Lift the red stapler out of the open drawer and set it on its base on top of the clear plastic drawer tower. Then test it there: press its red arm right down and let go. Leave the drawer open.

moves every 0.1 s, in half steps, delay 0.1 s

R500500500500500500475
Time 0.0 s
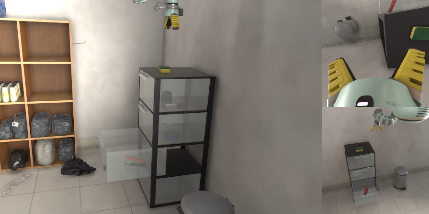C516 R513500627500600500469500595087e476454613

R489502506500504500500
R472504518500508500500
R446508537501514499500e463506490
R424510552503520497500e453514486
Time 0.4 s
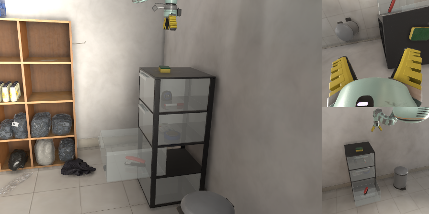C516 R510501629500600499473501596078e474454613

R407514561500524497500e450518486
R403514562500524497500e456516491
R401514564501526499500e466516501
R400512565504526498500e472514506
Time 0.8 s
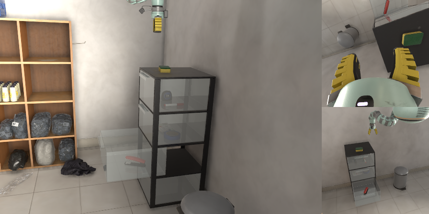C516 R492504640503600499488502599063e465457611

R400512565503526500500e479512513
R398512564503524500500
R405512559501524499500
R411510556503522500500
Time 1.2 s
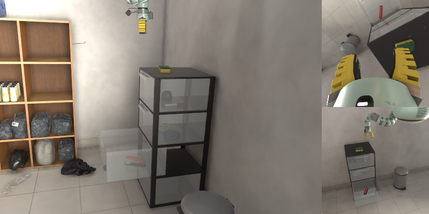C516 R472507653506600499505501600063e460460613

R424508552501520501500e508504541
R439506541501516501500e512498539
R457502531501512501500
R478502515
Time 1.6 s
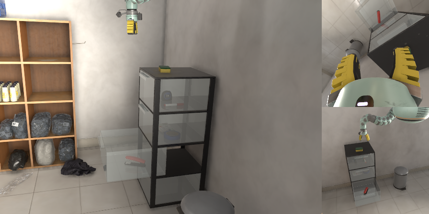C516 R459509661508600498518501598063e461459621

R493500504501502501500
hold
hold
hold
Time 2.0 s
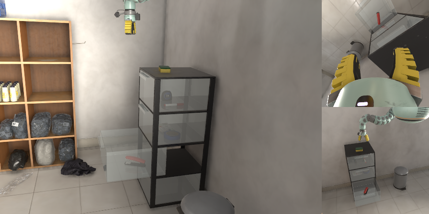C516 R457509662507600498520500598063e462458623

R501500501
hold
R501504501
R500510500e500510500
R500520500e500520500
R500526500e500528497
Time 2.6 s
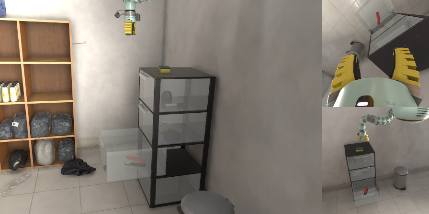C516 R457510663507600498520500598063e462459623

R500532500e500532500
R500538500e500538500
R500546500e500544500
R500548500e501544499
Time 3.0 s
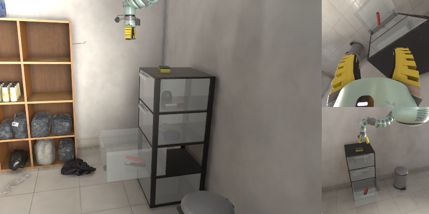C516 R457517663507600498520500598063e462465623

R500544500e501540499
R500536500e501536499
R499540501e500540500
R499540501e500540500
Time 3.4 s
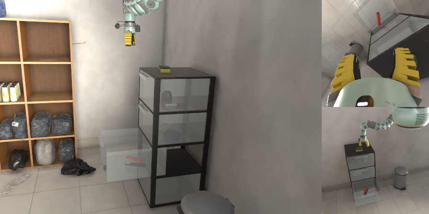C516 R457526662507600498520500598063e462474623

R500536500e500536500
R500536500e500536497
R500538500e501538499
R500542500e500542500
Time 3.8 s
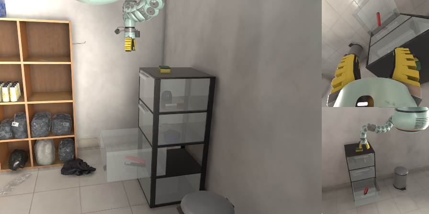C516 R457534662507600498520500598063e462481623

R501538501e500540500
R500538500e500538500
R500538500e500538500
R500542500e500542500
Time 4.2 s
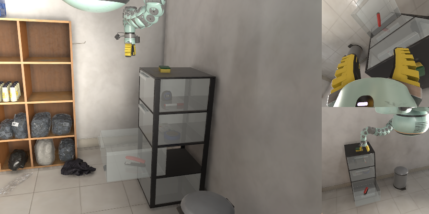C516 R457542663507600498520500598063e462489623

R500542500e500542500
R500538500e499540499
R500534500e499536499
R500534500e500534500
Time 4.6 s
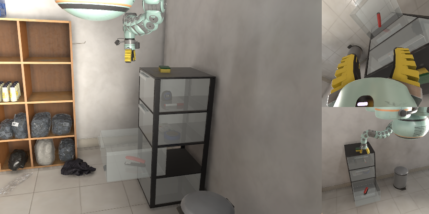C516 R457550663507600498520500598063e462498623

R500538500e501536499
R500538500e501538499
R500542500e500542500
R500540500e500542500
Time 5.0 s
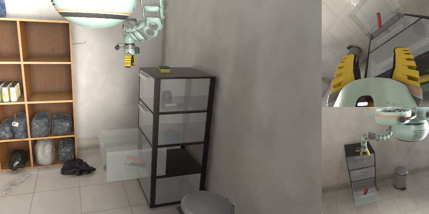C516 R457557663507600499520500598063e462505623

R500544500e500544500
R499544501e500544500
R500540500e500540500
R500538500e500538500
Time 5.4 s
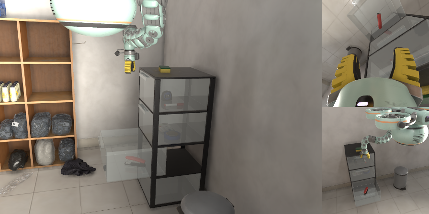C516 R457566663507600498520500598063e462514623

R500540500e501540499
R500546500e500546500
R500544500e500546500
R500548500e500548500
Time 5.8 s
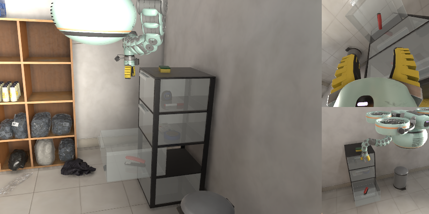C516 R457574663507600498520500598063e462522623

R500546500e500548500
R500550500e500550500
R500548500e500548500
R500550500e500548500
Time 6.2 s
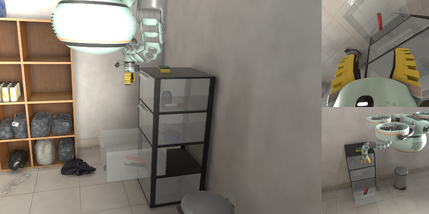C516 R457584663507600498520500598063e462531623

R500542500e501540499
R500540500e500540500
R500542500e500542500
R500542500e499544499
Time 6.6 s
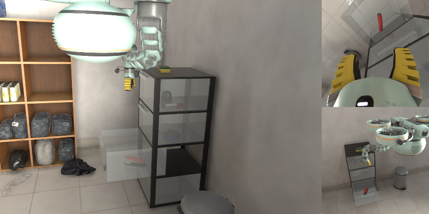C516 R457593663507600498520500598063e463540623

R500540500e500540500
R500538500e500538500
R500538500e500538500
R500534500e499538499
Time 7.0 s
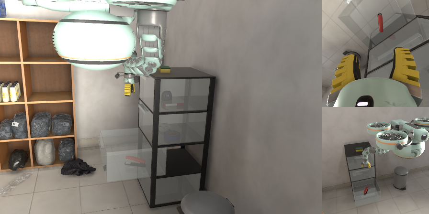C516 R457601662507600498520500598063e462548623

R500528500e497534500
R500520500e499526499
R500512500
hold
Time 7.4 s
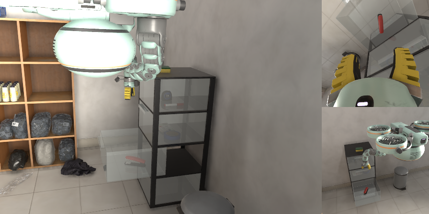C516 R457606662507600499520500598063e462555623

R501502501
hold
hold
hold
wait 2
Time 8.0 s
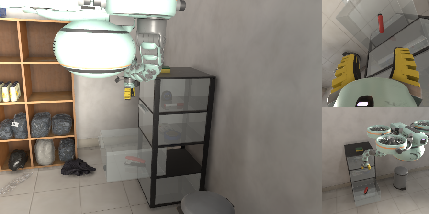C516 R457606663507600498520500598063e462556623

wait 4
R500502500
R500506500
R500514500e499516499
R500522500e499524499
R499528499e499532499
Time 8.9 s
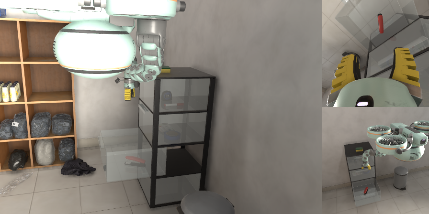C516 R457608663507600498520500598063e462557623

R499534499e499534499
R500542500e501540499
R500546500e501544499
R500554500e501552501
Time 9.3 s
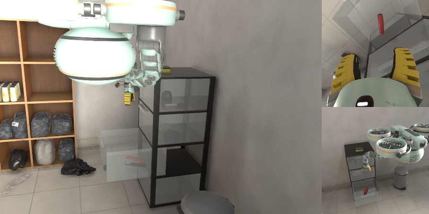C516 R457616663507600498520500598063e462563623

R500556500e501554499
R500556500e501552499
R500546500e500546500
R500544500e500546500
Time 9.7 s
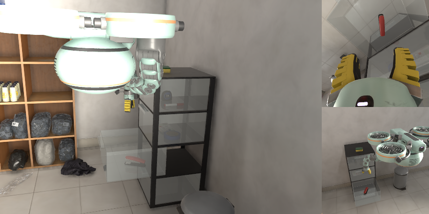C516 R457627662507600498520500598063e462574623

R499548501e500548500
R500548500e500548497
R500546500e501544499
R500542500e500544500
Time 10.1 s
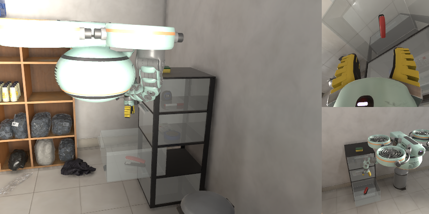C516 R457636662507600498520500598063e462583623

R500544500e500546500
R500546500e500548500
R500550500e500550500
R501552501e501550501
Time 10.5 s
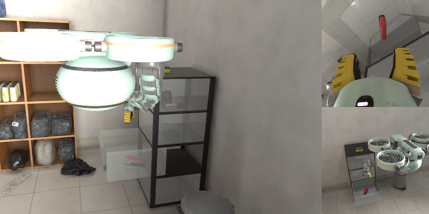C516 R457645662507600498520500598063e462592623

R500548500e500548500
R500544500e500544500
R500542500e499544499
R500542500e500542500
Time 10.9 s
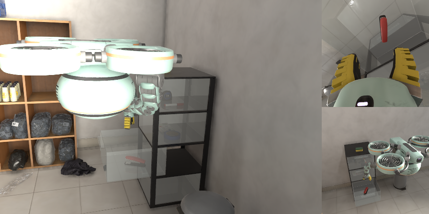C516 R457654663507600498520500598063e462602623

R499542501e500544500
R500546500e500546500
R500546500e500546500
R499544499e500544497
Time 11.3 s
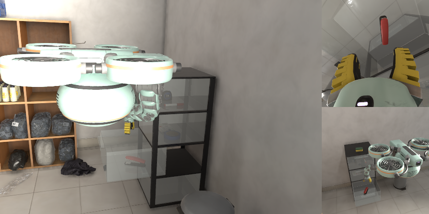C516 R457663663507600498520500598063e462611623

R500544500e500544500
R500546500e500546500
R501546501e501546499
R500546500e500546500
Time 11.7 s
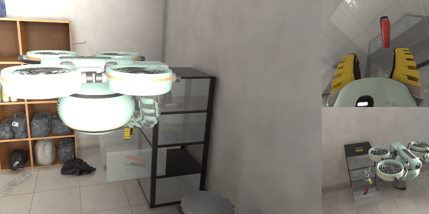C516 R457672663507600498520500598063e462620623

R500544500e500544500
R500544500e500544500
R500544500e500544500
R500546500e500546497
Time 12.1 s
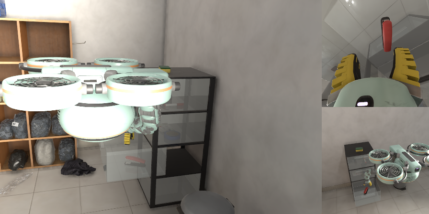C516 R457681663507600498520500598063e462629623

R500542500e499544499
R500540500e500540500
R499538501e500538500
R500538500e501536499
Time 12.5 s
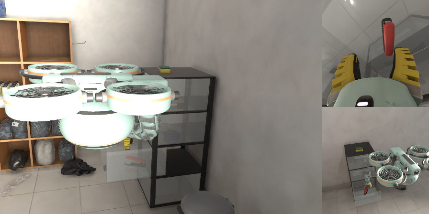C516 R457690663507600498520500598063e462638623

R500538500e500538497
R501540499e501538499
R500540500e500540500
R500536500e500538500
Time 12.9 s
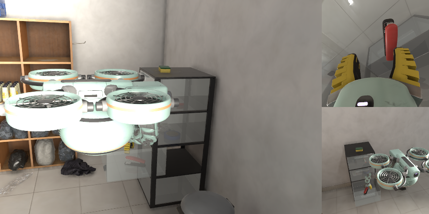C516 R457698662507600498520500598063e462645623

R499530501e497536500
R500522500e497528500
R500514500e499518499
R500508500
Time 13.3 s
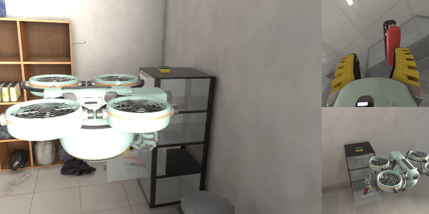C516 R457703663507600499520500598063e462652623

hold
hold
hold
hold
R510502510500500497500
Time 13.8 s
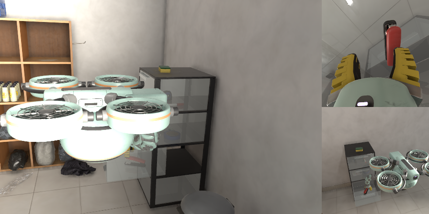C516 R457704663507600498520500598063e462653623

R520502522500500492500
R534502537497500486500
R541504544497500483500
R539502543498500484500
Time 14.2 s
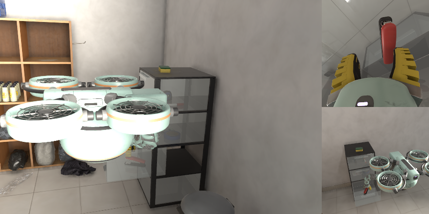C516 R460704666512599497520500598063e465652628

R525502529498500490500
R510502510
R503502500
hold
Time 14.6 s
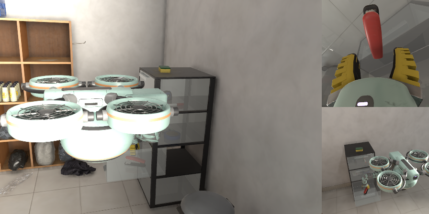C516 R467704673520598496521500598063e470647636

hold
hold
hold
R496512502
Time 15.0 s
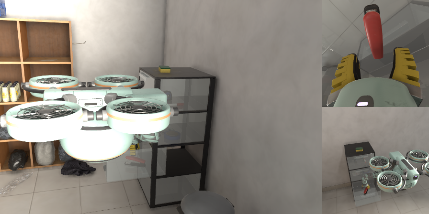C516 R467704672520598496520500598063e470648636

R492526503499502499500
R490540505
R495544506
R501548501
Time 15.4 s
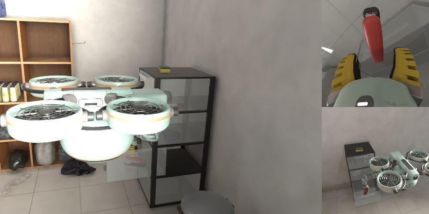C516 R466708673521598495521501598063e470648639

R508548497
R511546497
R513546495501500499500
R510538498
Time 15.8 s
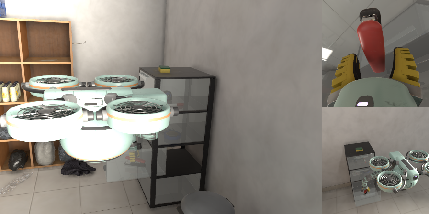C516 R467718673520598495522501598063e470650640

R507528501
R504514501
hold
hold
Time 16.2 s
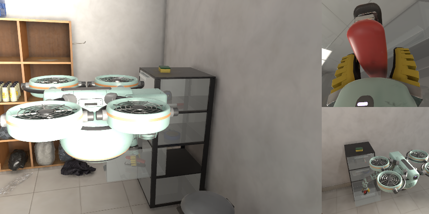C516 R468723673520598495522500598063e469652641

R501500501500500500460
R500500500500500500460
R500500500500500500460
hold
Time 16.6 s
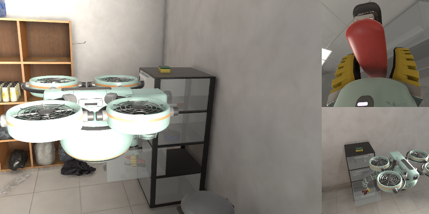C516 R469723673520598495522500598063e469652641

R500500500500500500460
R500500500500500500460
R500500500500500500460
R500500500500500500463
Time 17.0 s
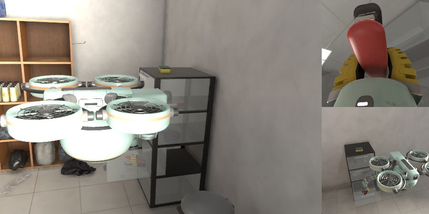C516 R468723673520598495521500598037e469653641

hold
hold
hold
hold
